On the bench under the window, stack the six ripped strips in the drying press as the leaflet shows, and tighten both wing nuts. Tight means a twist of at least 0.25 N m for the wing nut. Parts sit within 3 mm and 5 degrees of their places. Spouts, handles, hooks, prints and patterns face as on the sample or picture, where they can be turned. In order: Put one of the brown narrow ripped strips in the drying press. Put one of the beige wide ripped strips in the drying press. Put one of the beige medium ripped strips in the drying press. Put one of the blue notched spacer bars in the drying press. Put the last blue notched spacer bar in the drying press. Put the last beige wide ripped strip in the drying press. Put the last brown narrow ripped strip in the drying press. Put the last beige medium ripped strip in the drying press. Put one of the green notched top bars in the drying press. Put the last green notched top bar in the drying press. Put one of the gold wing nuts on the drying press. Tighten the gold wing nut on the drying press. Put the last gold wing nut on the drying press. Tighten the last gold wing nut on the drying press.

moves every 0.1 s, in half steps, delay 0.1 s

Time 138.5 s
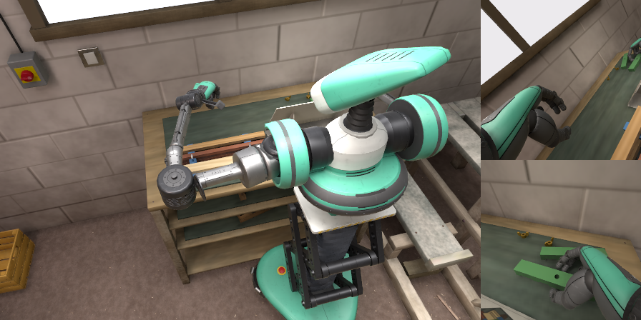C549 R595776572444582488478499597041t515519624i524575626m507575625r490540566l479539560e660725477 L462709506510591540474541413031t515476624i524430625m506430625r490460566l478461560e446680383

Rt500503500i500496500m500497500
Rt500508500i500491500m500491500
Rt500512500i500487500m500488500
Rt500510500i500494500m500489500
Rt500498500i500500499m500498500
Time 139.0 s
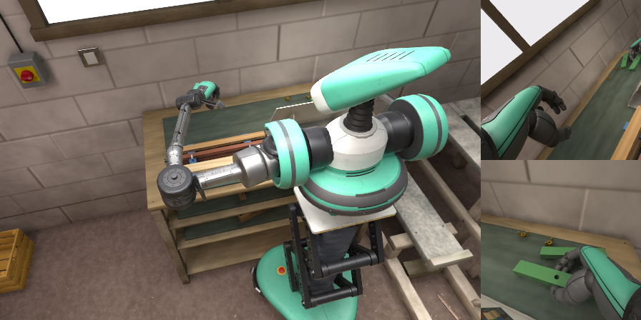C549 R595776572444582488478499598026t515526625i524567626m507567626r490540566l479539560e660725477 L461709506510591540474541413031t515476624i524430625m506430625r490460566l478461560e446680383

Rt501511497i499493498m499495498r500500499l500500499
Rt502524492i498487496m499490495r500500497l501500497
Rt503531488i498484495m499487493
Rt503533486i498484494m499486493r500500497
Rt503533487r500500497l501500497
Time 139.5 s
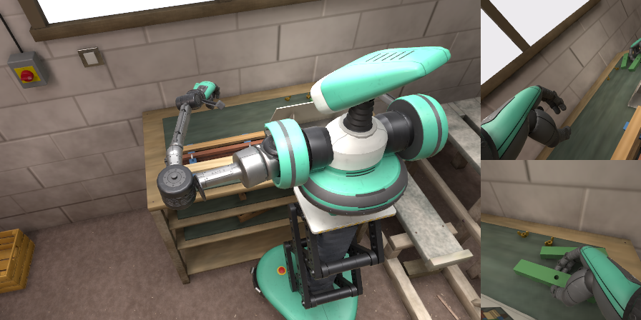C549 R595776572444582488478499597023t516526624i524565625m506565625r490540563l479539558e660725477 L461709506510591540474541413031t515476624i524430625m506430625r490460566l478461560e446680383

hold
Rt502532487r500500497
Rt502530489i497486496m500489496r500500497l500500498
Rt500523492i498489497m500492497l500500498
R500498500r500501497l500500498
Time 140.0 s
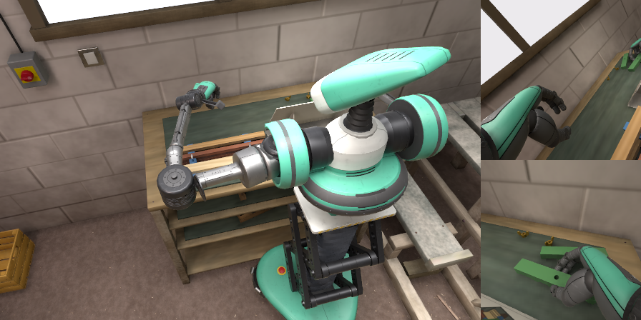C549 R595776572444582488478500597023t516526624i523565625m506565625r490540560l479539554e660725477 L462709506510591540474541413031t515476624i524430625m506430625r490460566l478461560e446680383

R500494500l500501498
R500484500
R500470500
R497454498500502500500m499490496r499501499l500501499
R491438496500504500500e524474501
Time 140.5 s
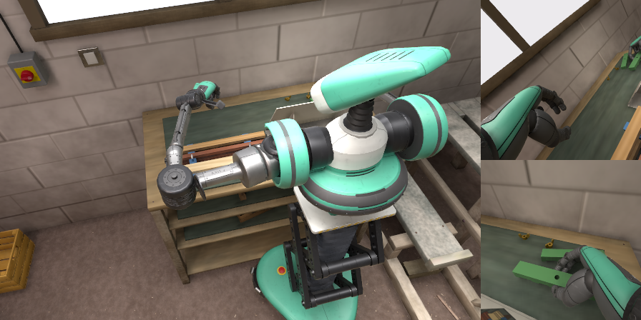C549 R595772572444582487478500598024t514527624i524565625m506566625r490541557l479540552e661724477 L462709506510591540474541413031t515476624i524430625m506430625r490460566l478461560e446680383

R484424491500508500500t503525491i498486496m499488495l500501499
R480412487500512500500t504528489i498485495m500486494r500502499
R473406483500514500500t504531488i498483495m500485494
R469400482500516500500
R466398482499516502500
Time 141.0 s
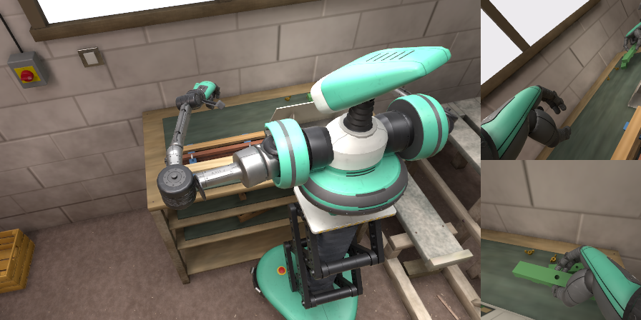C549 R590752569443582493487499599023t514527624i524565625m507566625r490543556l478541551e667718477 L462709506510591540474541413031t515476624i524430625m506430625r490460566l478461560e446680383

R466398482499520502500
R462398481499522502500
R460400480500526500500
R457402478500528500500t505530489i497484495m499486494
R457402478500530500500
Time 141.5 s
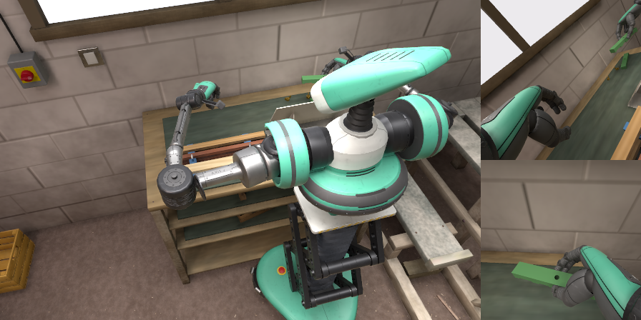C549 R581727565443582505507499600023t514527624i524565626m507566625r490543556l478541551e667714481 L462709506510591540474541413031t515476624i524430625m506430625r490460566l478461560e446680383

R457408481500528500500
R462416481500526500500e455480544
R469436485498520499500t505528489i498485494e463478537
R480454490500514500500
R491476496499508502500
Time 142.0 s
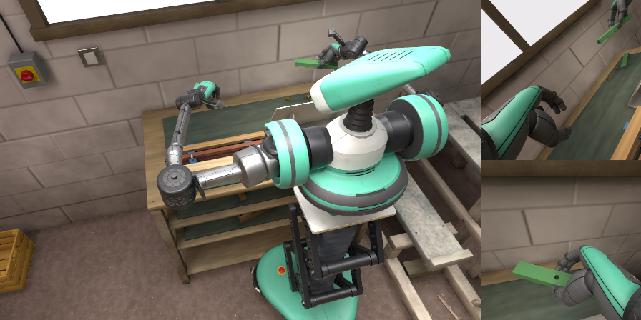C549 R572706561446582517529499596023t514527624i524565625m507566625r490543556l478541551e657710490 L461709506510591540474541413031t515476624i524430625m506430625r490460566l478461560e446680383

R497490498t505530489i498484495
Rt504531488i498483495m499485494
hold
hold
B500501500
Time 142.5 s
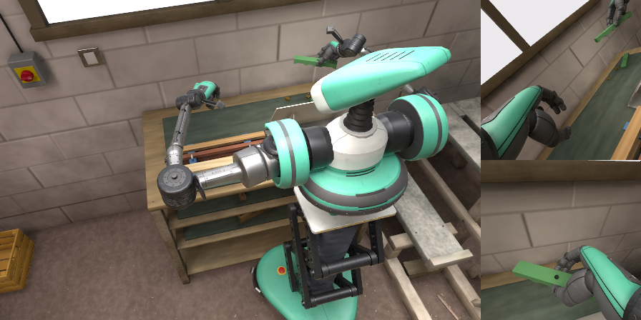C549 R571704560445582518531500595023t515527624i524565626m507566625r490543556l478541551e655709492 L462709506510591540474541413031t515476624i524430625m506430625r490460566l478461560e446680383

B499503499
Rt504529489i497484494m499486494 B498506498
B496510497
B494513496
B493517494
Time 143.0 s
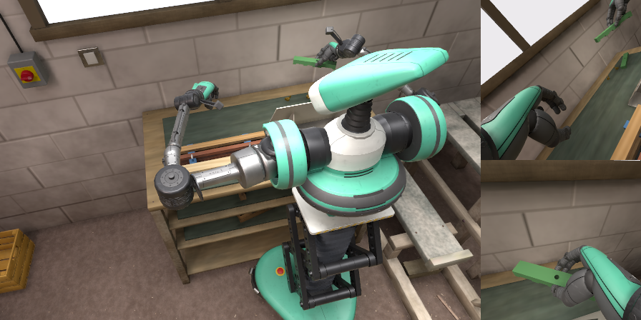C549 R570705559445582518532500595023t515527624i524565625m507566625r490543556l478541551e653709491 L460709505510591540473541413031t515476624i524430625m506430625r490460566l478461560e444680382

Rt504530488 B492520493
B491523492
B490526491
B489529490
Rt504531488i497483494m499485493 B487532489
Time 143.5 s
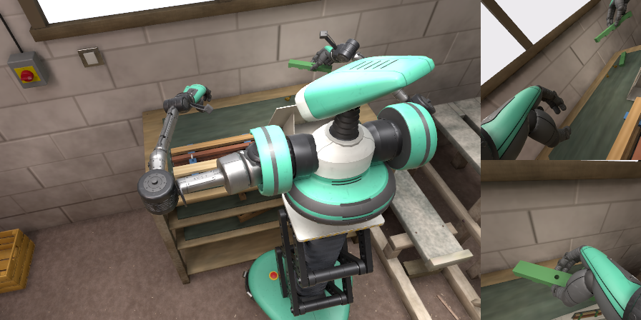C549 R564705552446582520534500594023t515527624i524565625m507566625r490543556l478541551e646709482 L452709502512591540471541414031t515476624i524430625m506430625r490460566l478461560e434680379

B486534488
B485537487
B484540486
B483542486
B483544485
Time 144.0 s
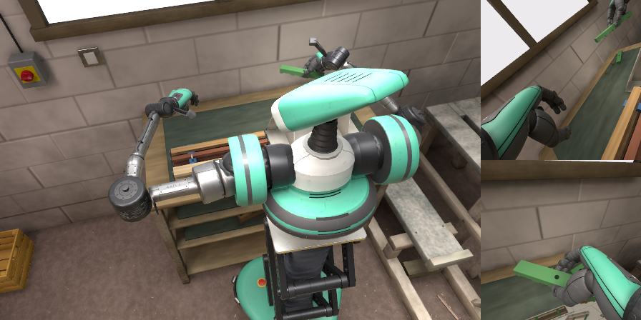C549 R553705541447582522538500592023t515527624i523566625m507566625r490543556l478541551e633709468 L440709495513591539467541415031t515476624i524430625m506430625r490460566l478461560e416680374

B482546485
B481548484
B481549483
B481550482
B480551482
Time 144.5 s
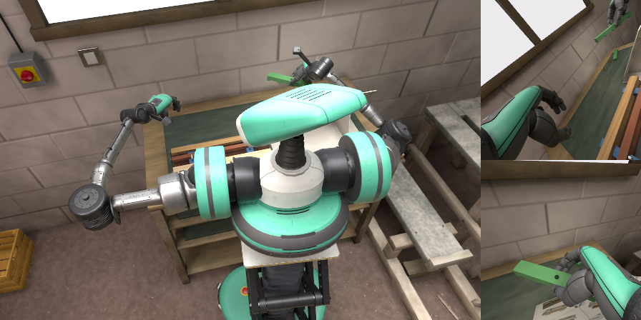C549 R539704527448582525544500590023t515527624i523566625m507566625r490543556l478541551e615709450 L423709488516591538463541417031t515476624i524430625m506430625r490460566l478461560e393680369

B479552483
B479553483
B480553482
B480553481
B479553482
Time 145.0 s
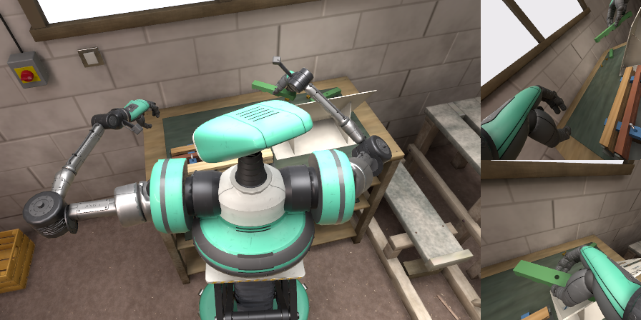C549 R522704513450582529549500587023t515527624i523566625m507566625r490543556l478541551e593709432 L404709482518591537457541420031t515476624i524430625m506430625r490460566l478461560e367680364

B479553482
B480552482
B480551482
B480550483
B480549484
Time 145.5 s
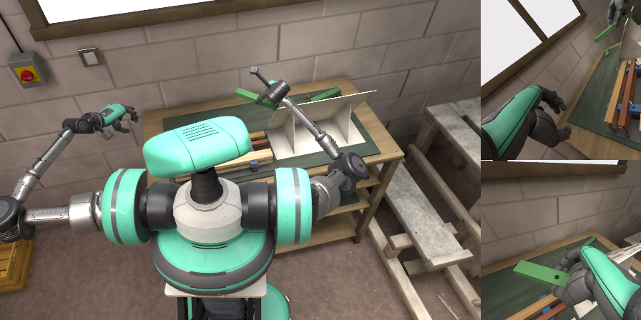C549 R505704501452582532555500584023t515527624i523566625m507566625r490543556l478541551e570709415 L385709477520591536452541422031t515476624i524430625m506430625r490460566l478461560e340680362

B482548484
B482546484
B483544485
B483542486
B484540487
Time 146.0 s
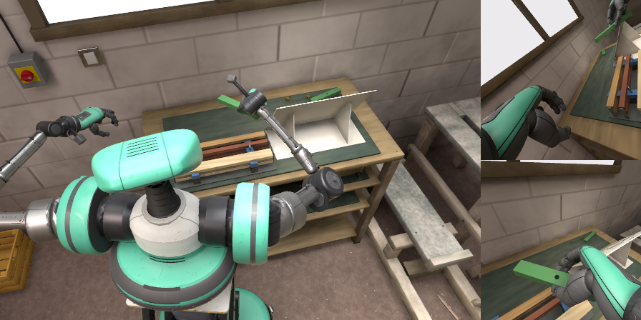C549 R488704490454582534559500581023t515527624i523566625m507566625r490543556l478541551e549709401 L367709473522591535448541425031t515476624i524430625m506430625r490460566l478461560e316680361

B485537487
B486535488
Rt503531488i499483495 B488532489
B489529490
B490526491
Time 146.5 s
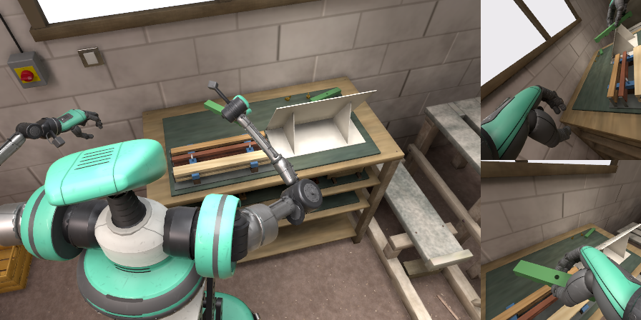C549 R475704483455582536563500578023t515527624i523566625m507566625r490543556l478541551e532709391 L354709471524591534445541427031t515476624i524430625m506430625r490460566l478461560e297680361

B490523492
B492520493
Rt503530489i498484495m499486494 B493516495
B495513496
B496509497
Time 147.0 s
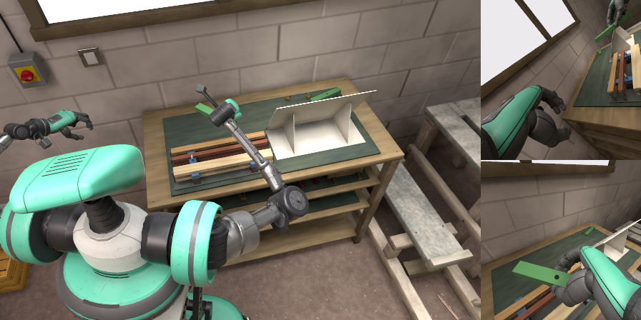C549 R468704479456582537564500576023t515527624i524565626m507566625r490543556l478541551e521709385 L346709470525591533443541429031t515476624i524430625m506430625r490460566l478461560e286680361

Rt503529489i497485495 B498506497
hold
hold
hold
R496508499500504500500
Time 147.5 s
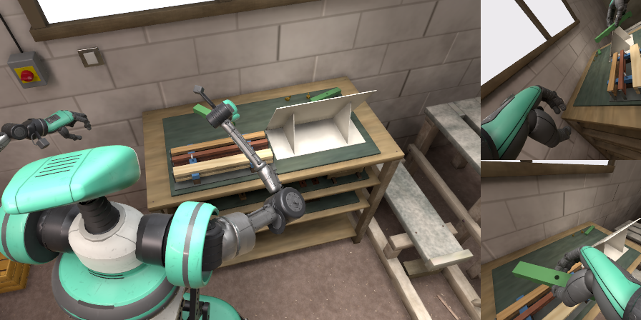C549 R467704478456582538565500576023t514527624i524565626m506566625r490543556l478541551e518709383 L345709470525591533443541429031t515476624i524430625m506430625r490460566l478461560e283680362

R486518498500508500500
R470538496500518500500
R458556495500526500500
R447572497500532502500
R443582498500536502500
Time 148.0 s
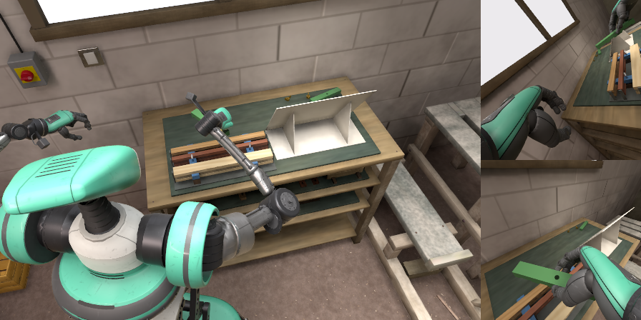C549 R461713478462582543575500566023t514527624i524565626m506566625r490543556l478541551e515713385 L345709470525591533443541429031t515476624i524430625m506430625r490460566l478461560e283680362

R439586497500538500500t504526491i498487495m499488495
R437586496500538500500t504520494i499490497m499491497e431536528
R437584496500538500500t504522493i499489496m499490496e425532526
R439584497500538500500t503521493i499489497e420532523
R443578496500536500500t503522493i499488497e421528519
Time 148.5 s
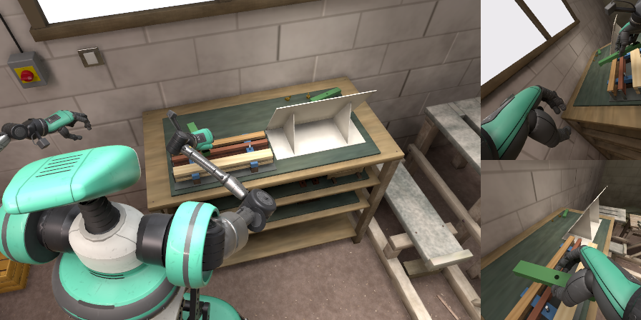C549 R446735478477581554592501538024t515527624i524566625m506566625r490543556l478541551e499722391 L345709470525591533443541429031t515476624i524430625m506430625r490460566l478461560e283680362

R452566496500530502500
R466546497500522502500t502522493
R480530497500514500500i498488496
R492512498
R498504500500502500500
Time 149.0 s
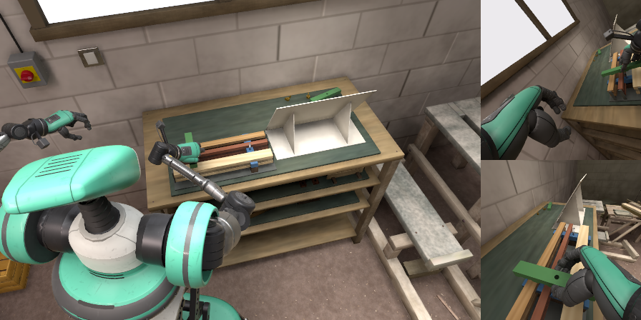C549 R437748478489581557598501518024t515527624i524565626m506566625r490543556l478541551e483728394 L345709470525591533443541429031t515476624i524430625m506430625r490460566l478461560e283680362

hold
R500498500
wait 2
R500502500500498500500
R500506500
R500508500500498498500
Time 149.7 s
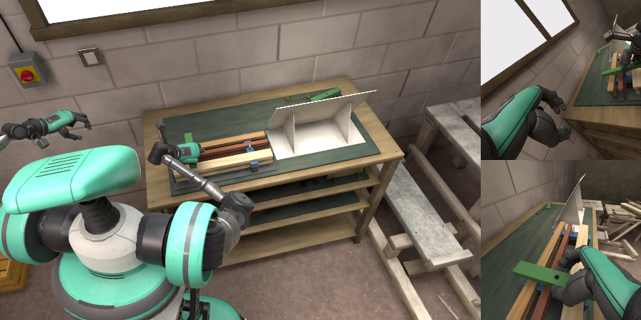C549 R437748478489581557598501518024t515527624i524565625m506566625r490543556l478541551e482728394 L345709470525591533443541429031t515476624i524430625m506430625r490460566l478461560e283680362

R500510500500498498500
R500512500t503526491i498486496m500488495
R500512500t504529489i498485495m500487494
Rt504532487i497483494m500485493
Rt504531488
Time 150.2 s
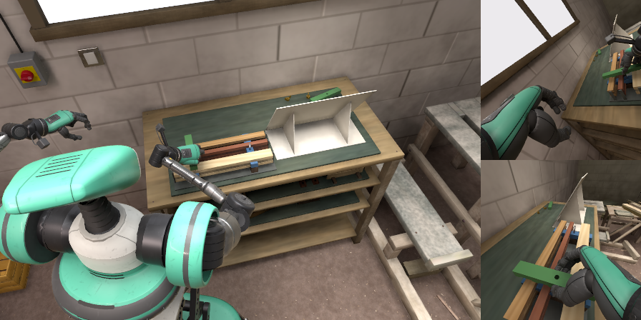C549 R437751478489581557598500519023t515527624i524565625m506566625r490543556l478541551e482729394 L345709470525591533443541429031t515476624i524430625m506430625r490460566l478461560e283680362

hold
Ri498483494
hold
R500504500
R500514500
R500522498
